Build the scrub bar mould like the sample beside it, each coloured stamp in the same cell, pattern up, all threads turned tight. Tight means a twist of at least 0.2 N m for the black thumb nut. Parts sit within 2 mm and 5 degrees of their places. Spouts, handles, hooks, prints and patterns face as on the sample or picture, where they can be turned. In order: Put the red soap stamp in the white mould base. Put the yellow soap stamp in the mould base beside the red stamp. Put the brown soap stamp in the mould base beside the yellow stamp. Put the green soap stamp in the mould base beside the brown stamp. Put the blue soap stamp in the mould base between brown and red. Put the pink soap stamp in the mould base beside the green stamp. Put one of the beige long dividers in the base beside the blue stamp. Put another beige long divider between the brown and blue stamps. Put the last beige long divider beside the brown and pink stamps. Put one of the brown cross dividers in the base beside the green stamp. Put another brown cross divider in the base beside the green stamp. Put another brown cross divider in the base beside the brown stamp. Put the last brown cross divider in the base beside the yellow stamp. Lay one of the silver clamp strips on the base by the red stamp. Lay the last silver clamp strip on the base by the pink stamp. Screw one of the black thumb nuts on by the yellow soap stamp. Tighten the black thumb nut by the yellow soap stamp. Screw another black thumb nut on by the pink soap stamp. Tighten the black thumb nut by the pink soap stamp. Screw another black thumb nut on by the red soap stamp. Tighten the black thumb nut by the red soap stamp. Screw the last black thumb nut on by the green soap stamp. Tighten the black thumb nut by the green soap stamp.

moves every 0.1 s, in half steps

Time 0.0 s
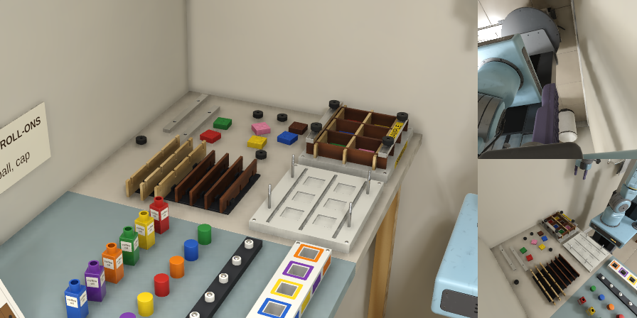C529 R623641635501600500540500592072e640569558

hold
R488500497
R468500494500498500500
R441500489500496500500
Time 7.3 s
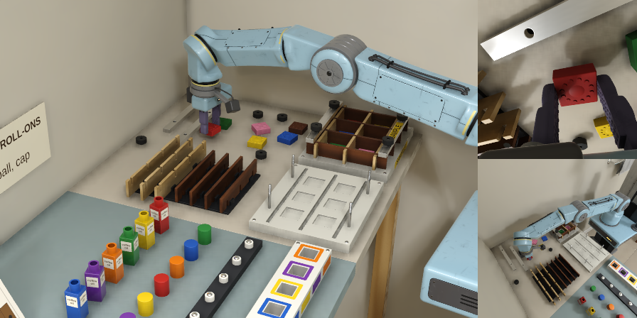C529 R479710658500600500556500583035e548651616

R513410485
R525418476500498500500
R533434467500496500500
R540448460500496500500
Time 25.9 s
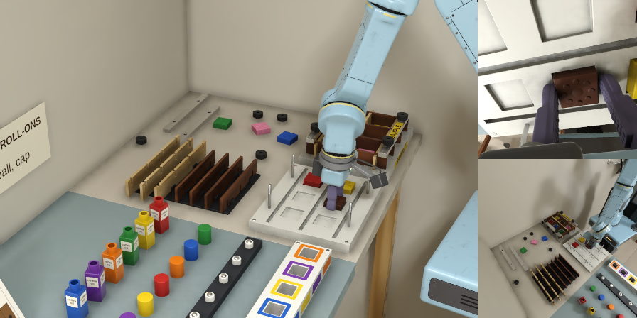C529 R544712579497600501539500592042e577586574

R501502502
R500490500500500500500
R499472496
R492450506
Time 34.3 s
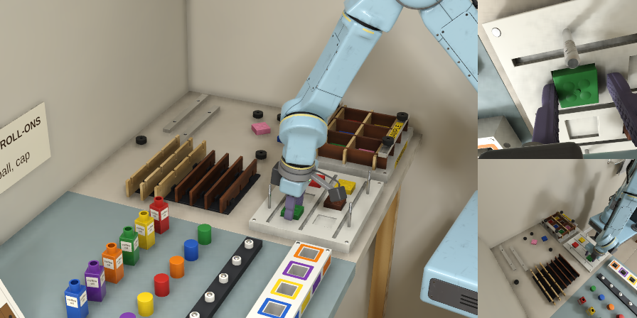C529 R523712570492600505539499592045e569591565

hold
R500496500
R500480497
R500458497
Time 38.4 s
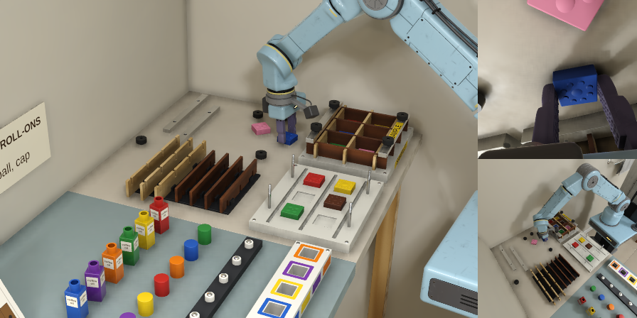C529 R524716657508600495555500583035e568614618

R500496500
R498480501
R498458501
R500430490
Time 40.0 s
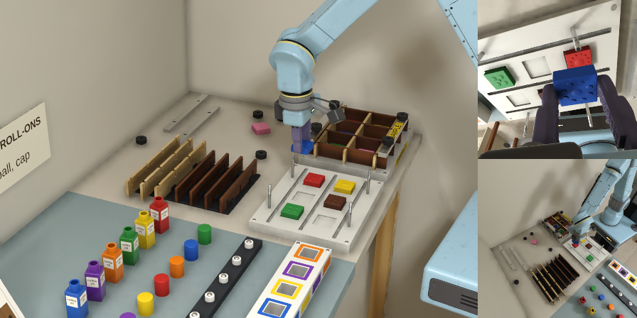C529 R529693599508600497543499590035e581585584

R506532420
R506546435500496500500
R505556451500496500500
R502552473
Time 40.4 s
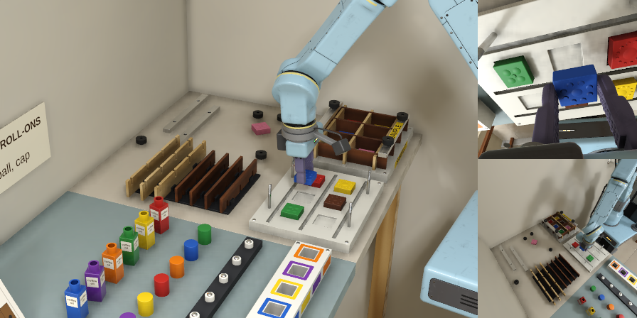C529 R530703586509600497540499592035e576587579

R501540489
R502520496
R500506500
hold
hold
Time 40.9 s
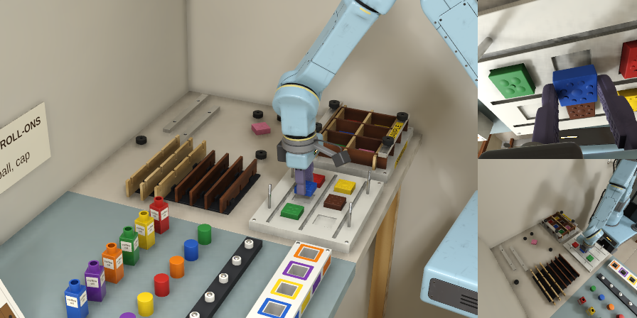C529 R530707585509600497540499592035e573590579

R497514502501498504500
R494526505502498506500
R495526504
R500518500501500502500
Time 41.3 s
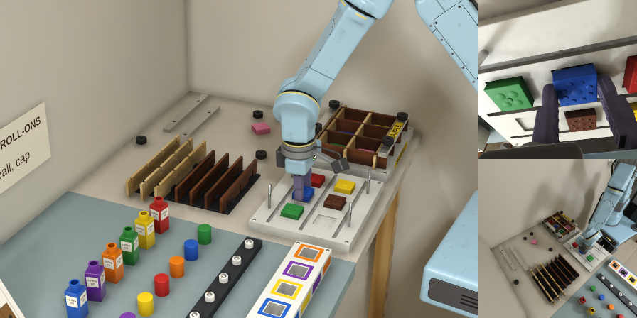C529 R529711586506600498539500592035e570592580

R503510500
hold
hold
R500504500500500500510
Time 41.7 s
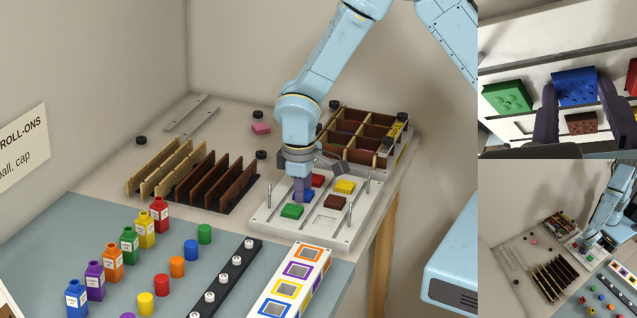C529 R529712586506600498539500592035e570592579

hold
hold
hold
R500490500
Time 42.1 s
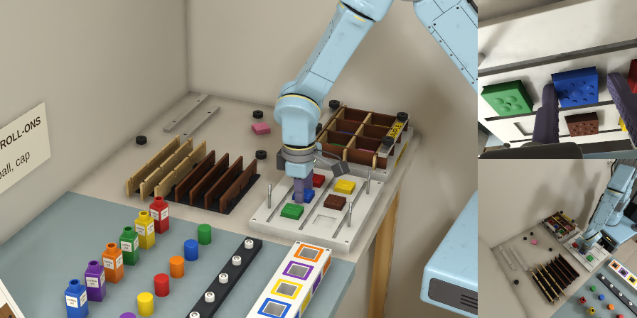C529 R529712586506600498539499592045e570592579

R498472497
R492448509501504502500
R487432533501510502500
R483434563501518502500
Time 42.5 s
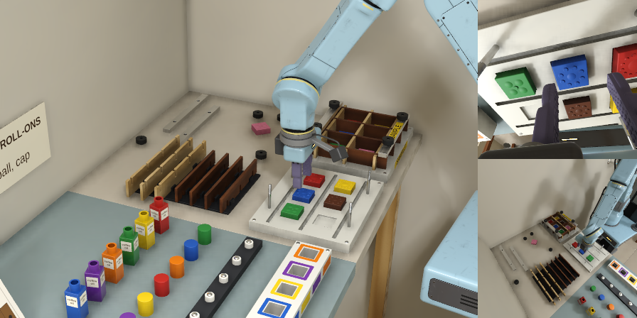C529 R527702589505600499542499591045e575588579

R477454588500526500500
R471474600501530502500
R469488607501532502500
R470494606501530502500
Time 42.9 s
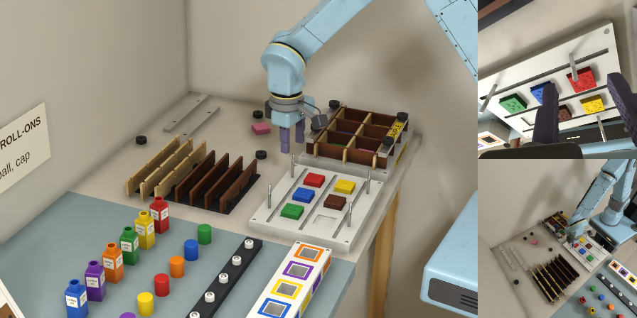C529 R522695609504600498561499579045e576589586

R472500608503530500500
R472500608504530502500
R472500608502532503500
R472502608501532502500
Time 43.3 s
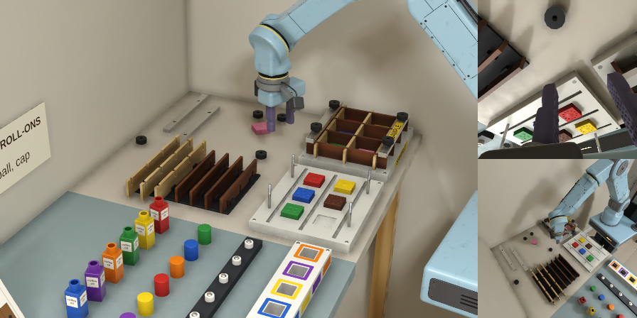C529 R516695633503600499577498563045e571597596

R471504603501530502500
R473508599502528503500
R475514592502526503500
R477524585501524502500
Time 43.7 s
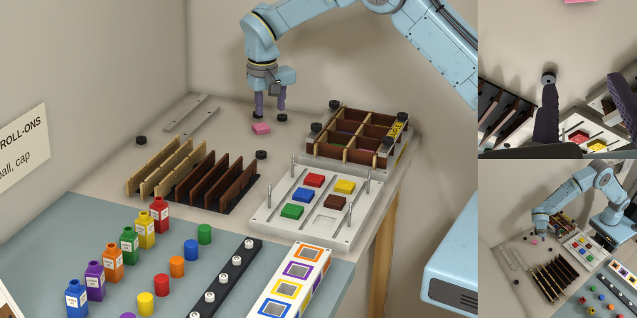C529 R510697654501600500589499545045e565608607

R479538574501522502500
R486544554501516502500
R492542529501508502500
R497530512
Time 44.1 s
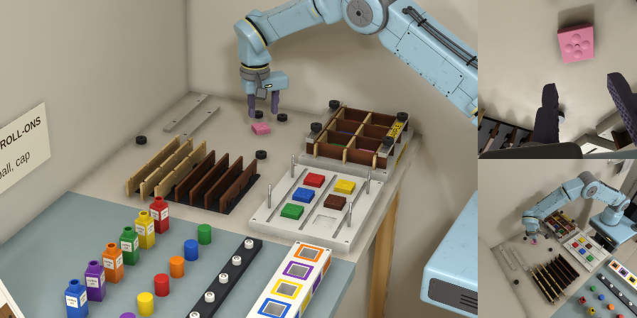C529 R507705666501600500594499534045e561620615

R500514503500502500500
hold
hold
R499510508
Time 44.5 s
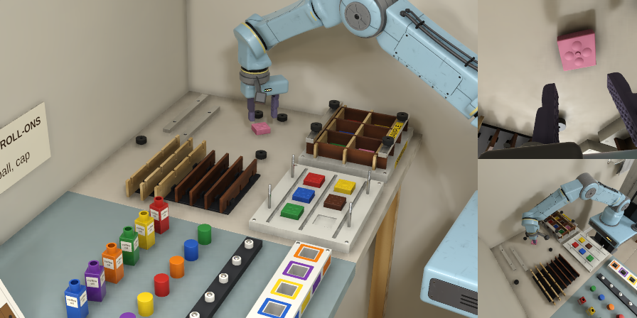C529 R507707667501600500594499534045e561622616

R498522517
R500534523
R500534520
R503530513
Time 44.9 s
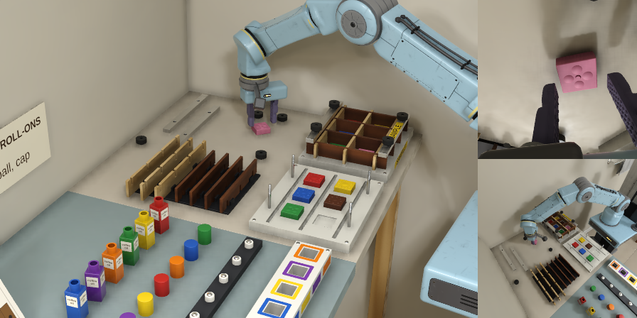C529 R507713671501600500594499534045e559627619

R502522506
R501512502
hold
hold
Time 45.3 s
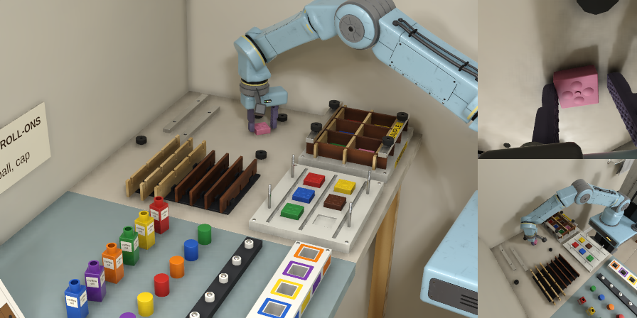C529 R507716672501600500594499534045e559629620

R500500500500500500460
R500500500500500500460
R500500500500500500460
R500500500500500500464
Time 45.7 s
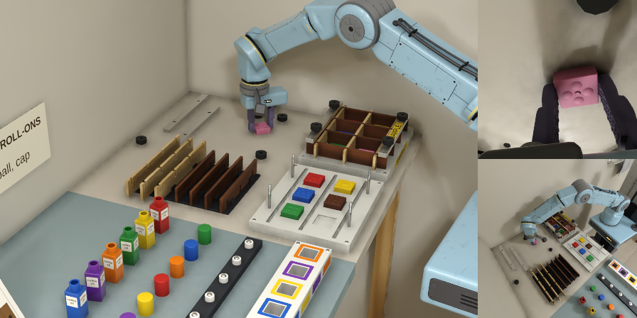C529 R507716672501600500594499534035e559629620

R500496500
R500480500
R500458497
R504432489500502500500
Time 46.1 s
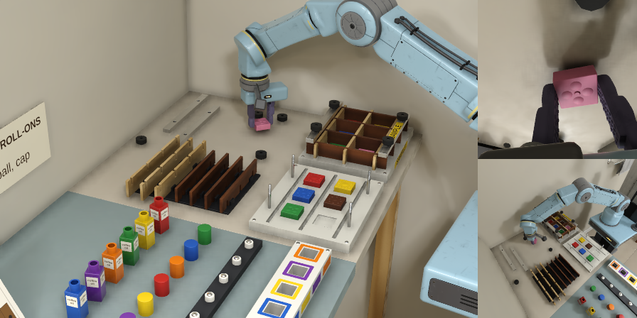C529 R507712671501600500594499534035e560627619

R507416477500504500500
R513418452500510500500
R519432430500514500500
R525452411499518498500
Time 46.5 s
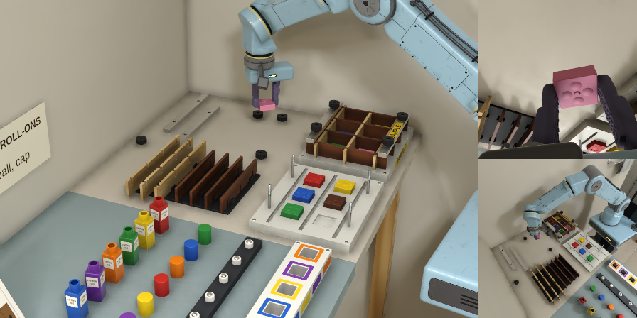C529 R510695662500600501596500527035e564611610

R528472402499520498500
R529486397499522498500
R529494397500522500500
R529500400500522500500
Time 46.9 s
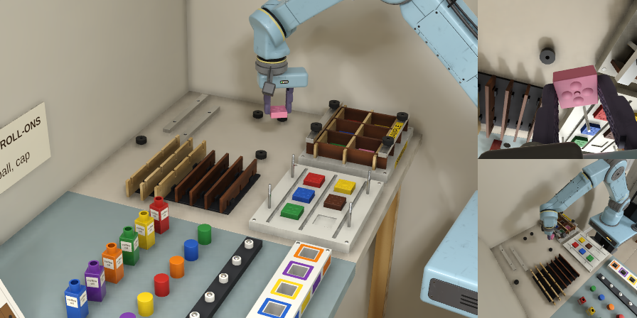C529 R516691640500600501599500511035e569598595

R531500396499522498500
R531500396499522498500
R529500397500522500500
R529500397500522500500
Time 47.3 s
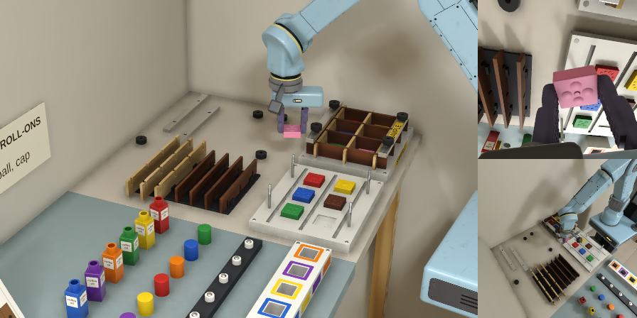C529 R522691617500600500600500494035e574589580

R529500397499520498500
R529500397499520498500
R530502398500522500500
R530506401500522500500
